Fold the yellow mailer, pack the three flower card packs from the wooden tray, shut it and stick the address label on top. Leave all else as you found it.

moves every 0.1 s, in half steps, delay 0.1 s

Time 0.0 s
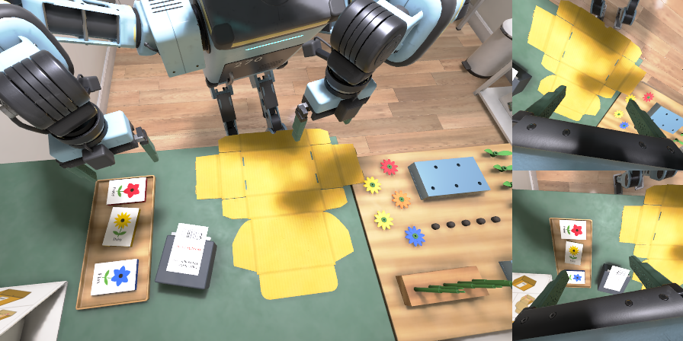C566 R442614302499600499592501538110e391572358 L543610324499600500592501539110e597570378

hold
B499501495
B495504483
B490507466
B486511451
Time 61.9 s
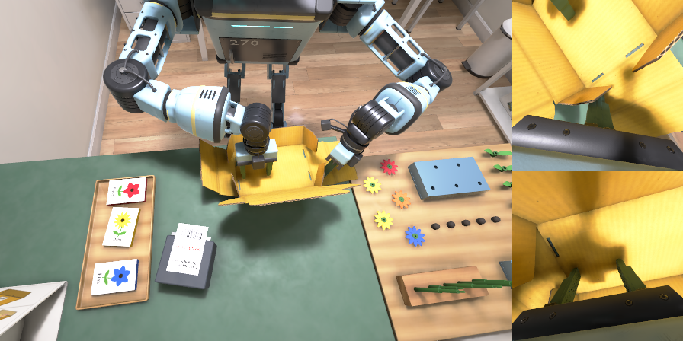C566 R511675324503598478599500516065e435616355 L560670325470593477563537568000e637635386

L437516499503528480500
L441522482503528480500
L450526466503526482500
L463522463503520487500
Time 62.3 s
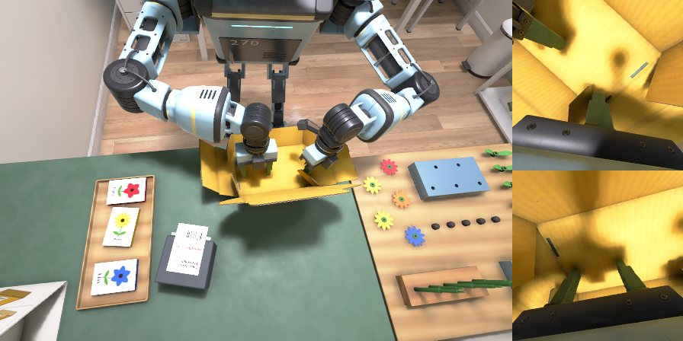C566 R511675324503598478599500516065e435616355 L547673324480597484581525554000e624636374

L480516474502512494500
L514496505499494504500
L547480534498476516500
L573476534497466523500
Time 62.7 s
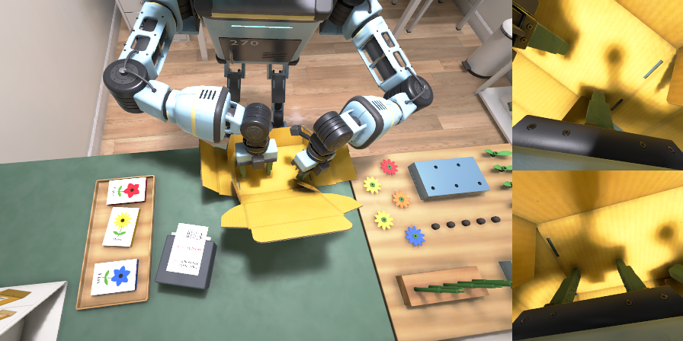C566 R511675324503598479599500516065e435616355 L545674323482597485582523552000e618636370

L584480519500462526500
L587490512505456516500
L587500515512450504500
L587508522519446495500
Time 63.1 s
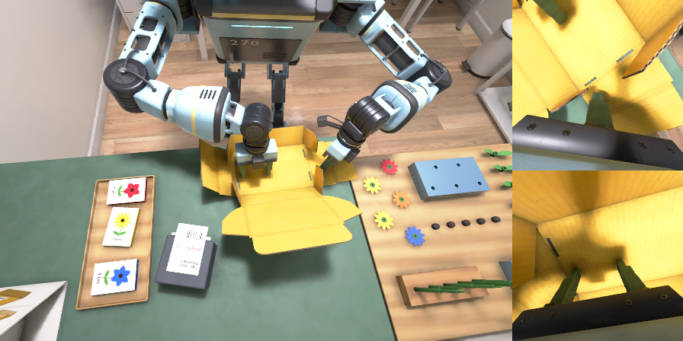C566 R511675324503598478599500516065e435616355 L563670328474594479559533574000e636635384

L585510528524444488500
L584510532525442484500
L584510532525440484500
L584510535525440484500
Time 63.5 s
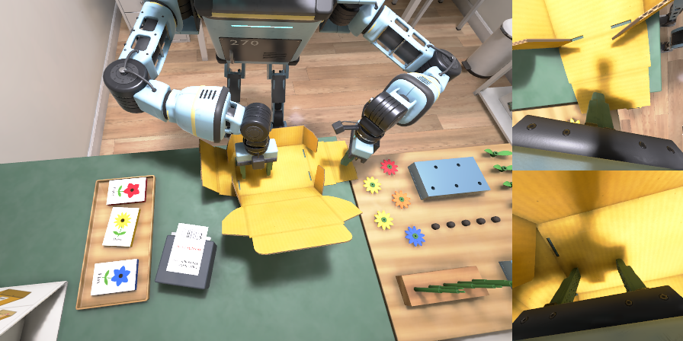C566 R511675324503598478599500516065e435616355 L581671335490599488525515596000e643632392

L578512533524446486500
L548522520516466492500e511492516
L515532504e502500504
L494532495501498498500
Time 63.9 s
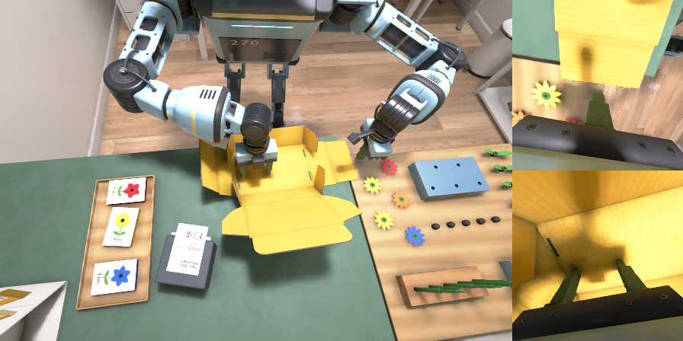C566 R511675324503598478599500516065e435616355 L594674341499600500494500600000e647630397

L488526493
L482514491
L476512492
L478512493
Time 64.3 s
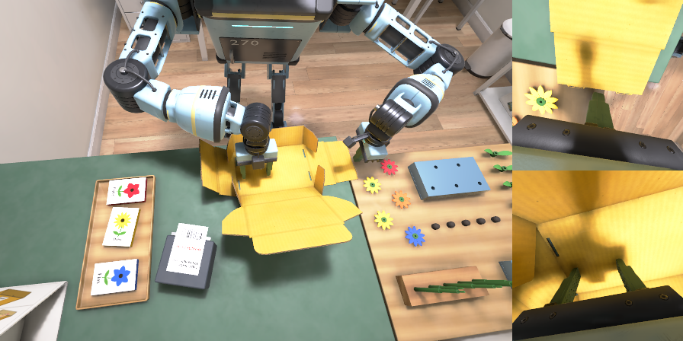C566 R511675324503598478599500516065e435616355 L592677341501600500493500600000e646631396

hold
hold
hold
L485510493
L481508492
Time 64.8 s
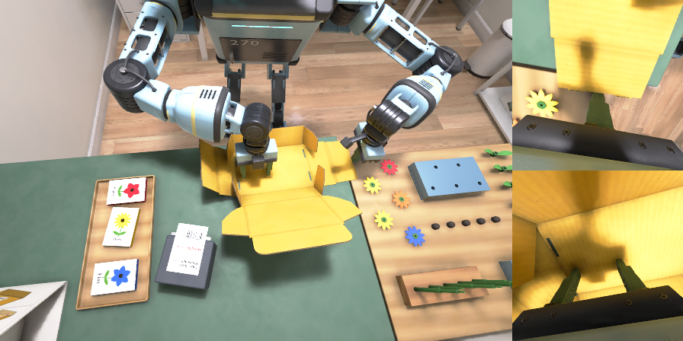C566 R511675324503598478599500516065e435616355 L591677340501600500493500600000e645631395

L482508494
hold
hold
L484502495
L484496495
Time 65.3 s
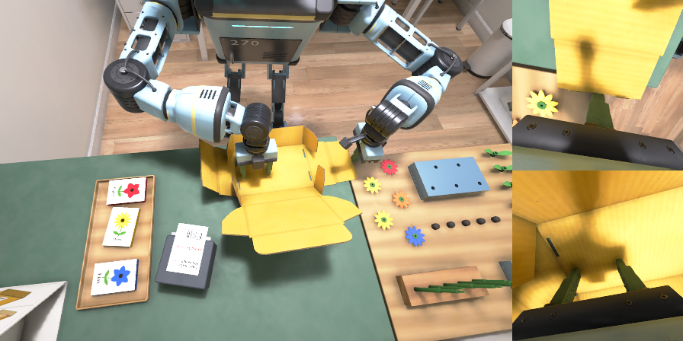C566 R511675324503598478599500516065e435616355 L591677340503600500493500600000e644632394

L484490495
L484486495
L482482494
L482478494
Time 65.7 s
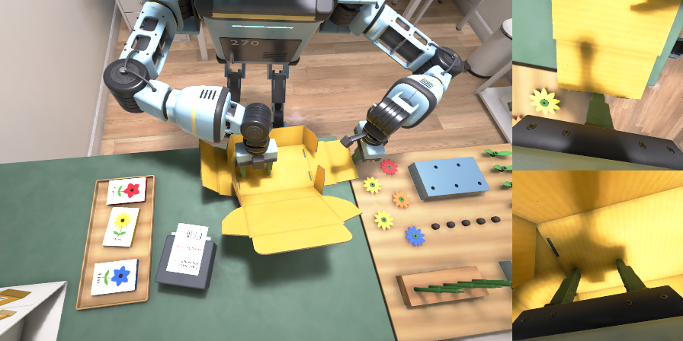C566 R511675324503598478599500516065e435616355 L591675340503600500493500600000e644631394

L482474494
L481472495
L485472493
L488470493
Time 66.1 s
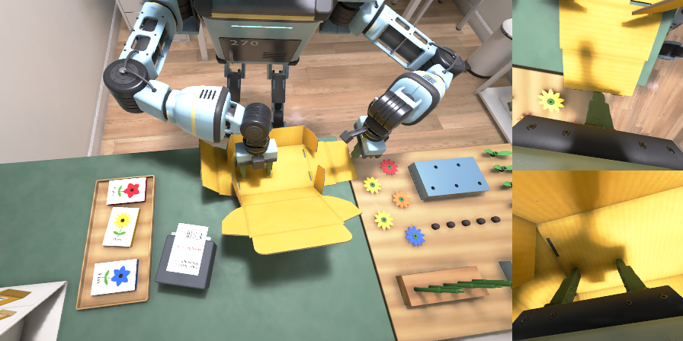C566 R511675324503598478599500516065e435616355 L588669340501600500494500600000e643630392

L476458492e490472477
L462444491500500503500e488454470
L451440488500500510500e483450467
L441448487499502514500e480472470
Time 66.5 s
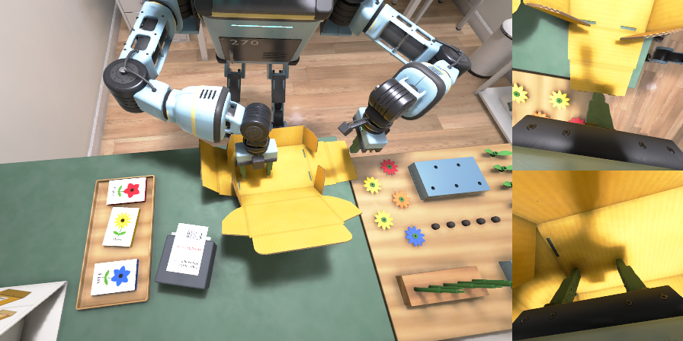C566 R511675324503598478599500516065e435616355 L581658339499600499494501600000e641624387

L434458487498500519500e478486470
L427470484497500520500e472498468
L422490483498500519500e467508467
L418504482498500519500
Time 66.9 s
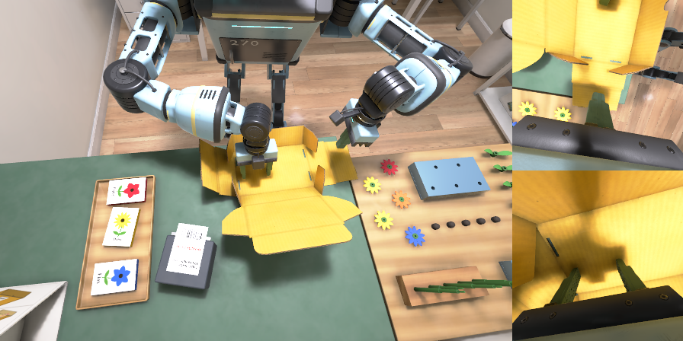C566 R511675324503598478599500516065e435616355 L567649337486599497494502600000e636620380

L419520483499500517500
L427532484499500514500
L434542484499500512500
L443546486497500510500
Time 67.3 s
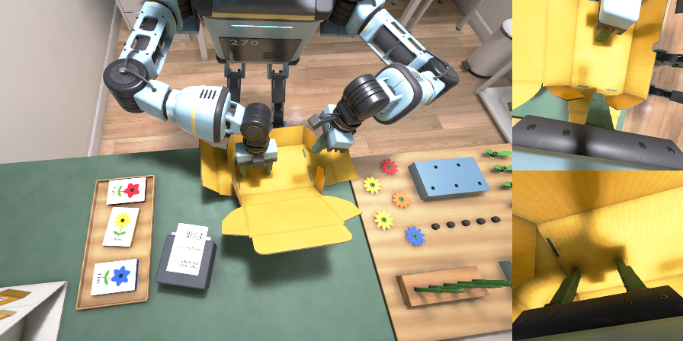C566 R511675324503598478599500516065e435616355 L550654334475597497493502600000e628624374

L460534489498500509500
L481516492
L512474497502500494500
L540430501502500484500
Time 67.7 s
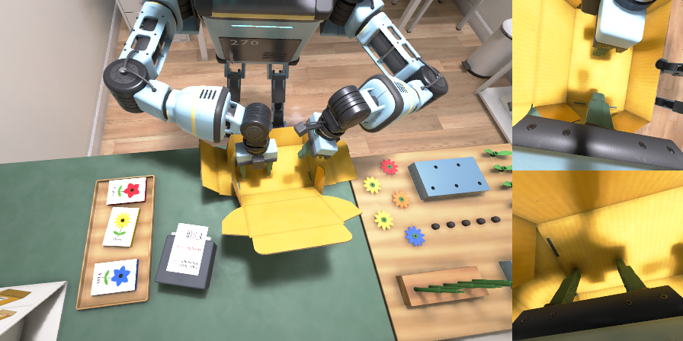C566 R511675324503598478599500516065e435616355 L543659333471596496493502600000e624629372

L540404501503500480500e495428484
L529408495505498481540e492414484
L532446472509492495540e501444496
L540486452512486507540
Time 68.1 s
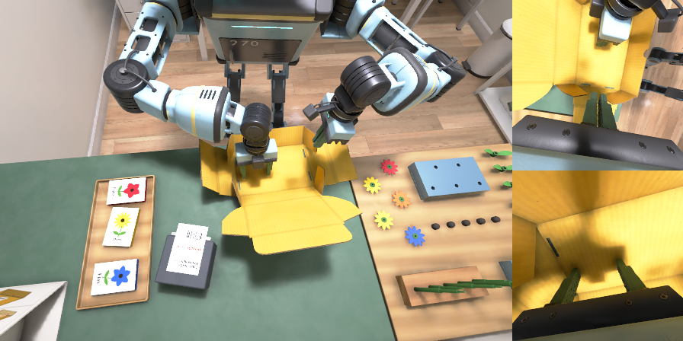C566 R511675324503598478599500516065e435616355 L550639333483599498493501600012e623615369

L532508462511488509540
L511508483505494504540
L501504493500498500540
L501502496500500500538
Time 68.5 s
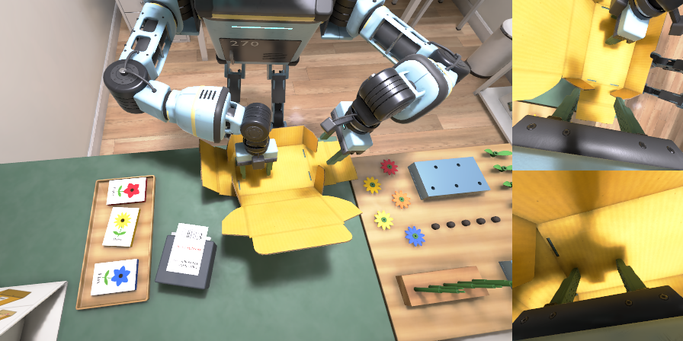C566 R511675324503598478599500516065e435616355 L555640328479598502486495599070e625613370

hold
L501504496
hold
hold
L498502496
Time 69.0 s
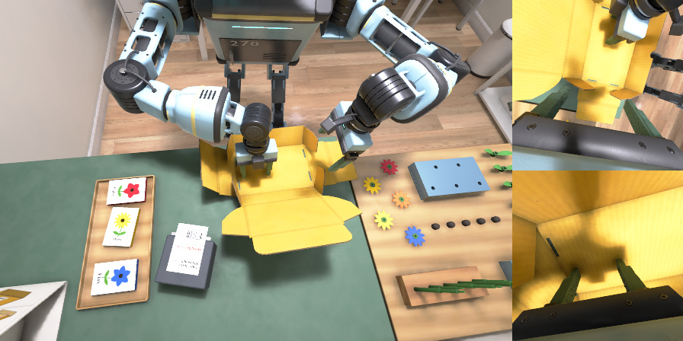C566 R511675324503598478599500516065e435616355 L555640328479598502486495599100e625614370

hold
hold
hold
L542518530498504496460
L587532565495508494460
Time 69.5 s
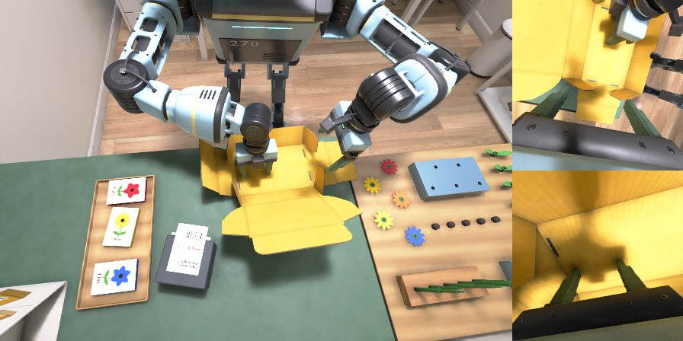C566 R511675324503598478599500516065e435616355 L555639328479598502486495599100e625613370

L607540578495510491460
L604546575495510491460
L593564562497508498460
L584580548498504506460e571510621
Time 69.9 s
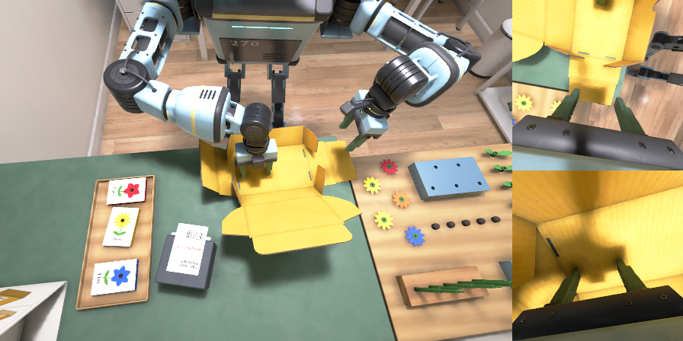C566 R511675324503598478599500516065e435616355 L575647343485599498492500600056e642617387

L576596536499502512460
L566602526499500512473
L536594513500500510500
L504578501
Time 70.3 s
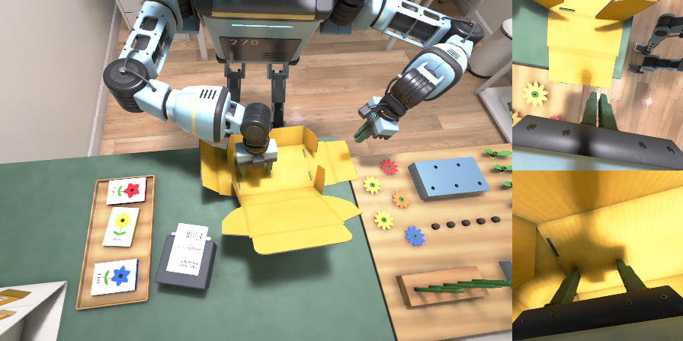C566 R511675324503598478599500516065e435616355 L591666352478598496493502600000e655619411

L486572495500500503500
L483564492500500503500
L489540494
hold
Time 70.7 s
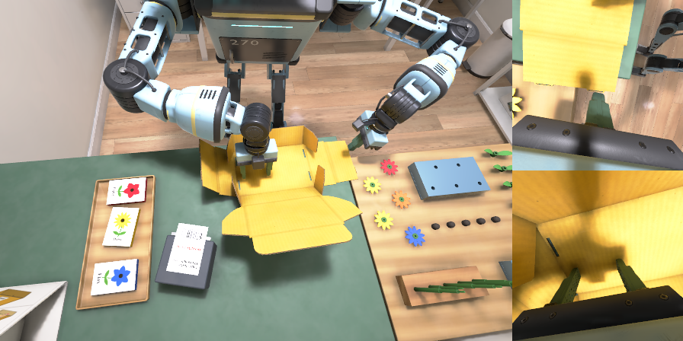C566 R511675324503598478599500516065e435616355 L590682352475597496493502600000e655623413

hold
L501502496
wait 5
L500500497
hold
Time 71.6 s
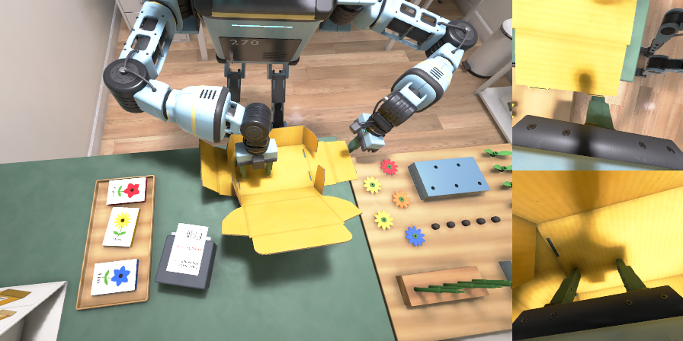C566 R511675324503598478599500516065e435616355 L590683352475597496493502600000e655623412

hold
hold
L489502494
L479500491
L482484494
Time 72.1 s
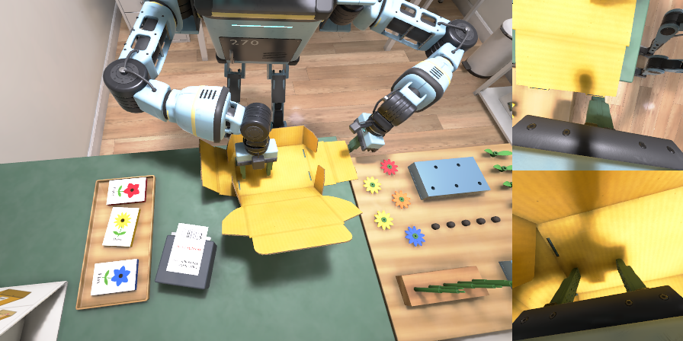C566 R511675324503598478599500516065e435616355 L589683352475597496493502600000e654624412

L482464494
L481456492
L476456492
L476454492501500496500e494492475
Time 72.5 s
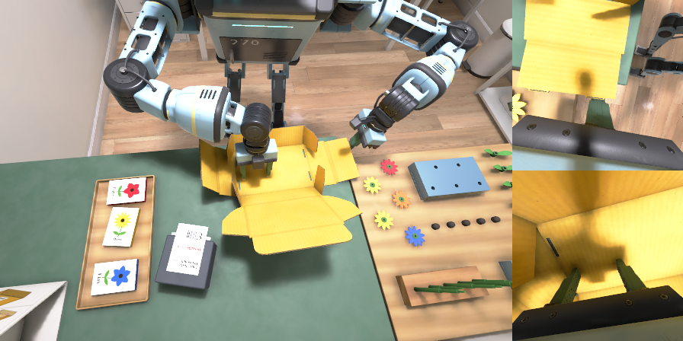C566 R511675324503598478599500516065e435616355 L587676352475597496493502600000e654623410

L477450490501500488500e486490459
L473444479503500480500e473494434
L469440466506500476500e457492411
L464440455505500481500
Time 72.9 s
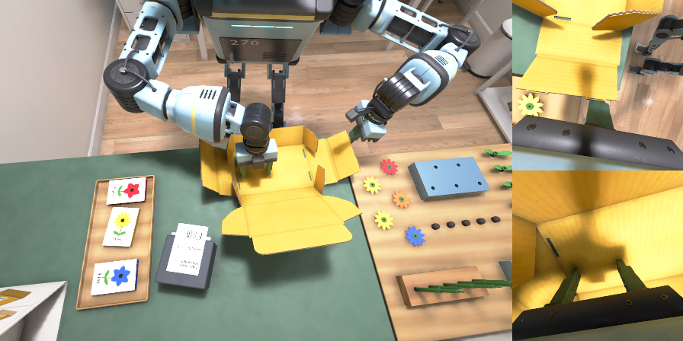C566 R511675324503598478599500516065e435616355 L583665350483598497493502600000e651621401

L460444451501500488500
L447450451500500500500
L434462454498500509500
L424480464498500516500
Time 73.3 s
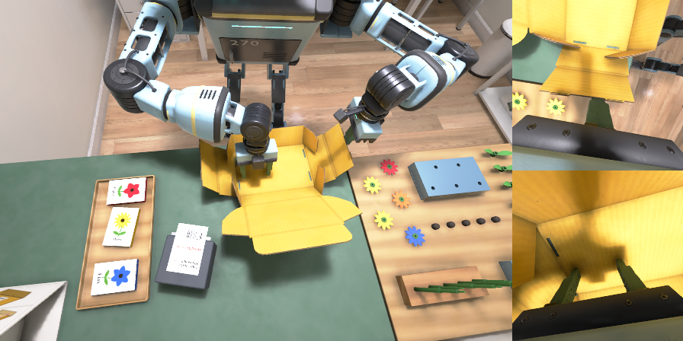C566 R511675324503598478599500516065e435616355 L573652341491600499494501600000e640618384

L415496472498500519500
L415514479498500519500
L418528482497500518500
L427542484497500513500e467524477
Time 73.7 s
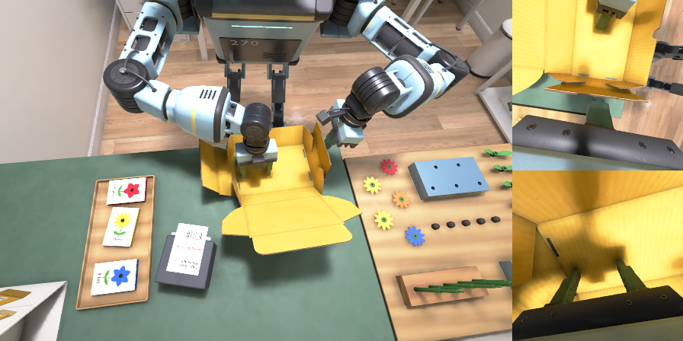C566 R511675324503598478599500516065e435616355 L556650336479598497493502600000e631620375

L435548485499500512500e468524480
L450540489498500509500
L473526492
L510480497502500494500
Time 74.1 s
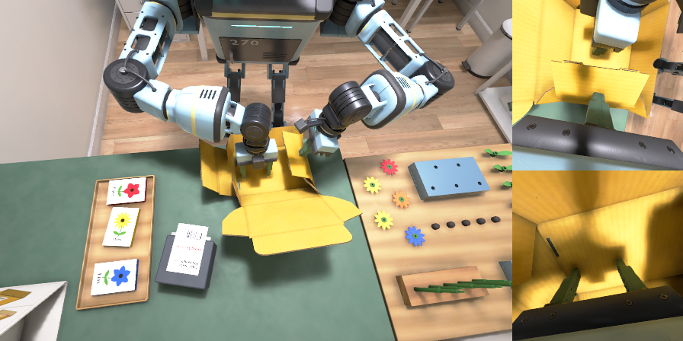C566 R511675324503598478599500516065e435616355 L542658334471596495493503600000e625625371

L536434503504500485500
L540406501503500480500
L531406493505498481540e487426485
L535442471509492495540e498450496
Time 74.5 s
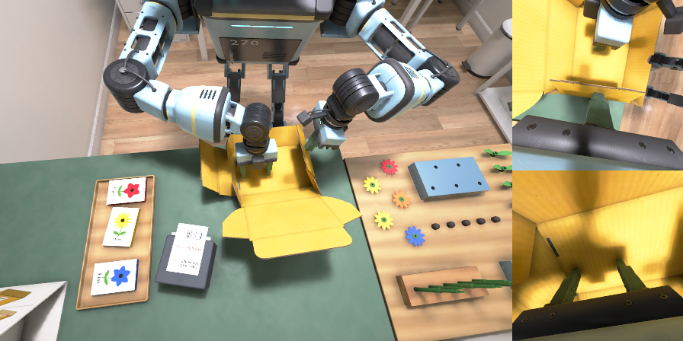C566 R511675324503598478599500516065e435616355 L547647335479598496493502600000e624618369

L544484453514484508540
L534508463511488509540
L513506483505496504540
L501502496500500500540
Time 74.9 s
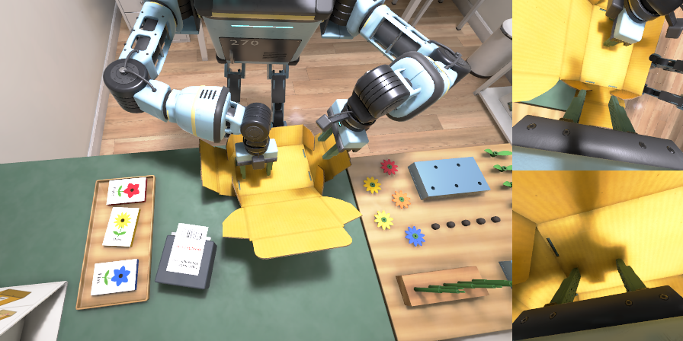C566 R511675324503598478599500516065e435616355 L554640328479598502485495599049e624613370

L501502496500500500536
hold
hold
L511542476518504503509
